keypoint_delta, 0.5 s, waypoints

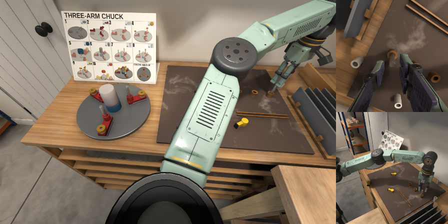R 459 373 472, 0 100 0, -91 0 -42, 28. Camera 1338, 0 78 63, 100 0 0

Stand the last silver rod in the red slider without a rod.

R499526500501499500501499500
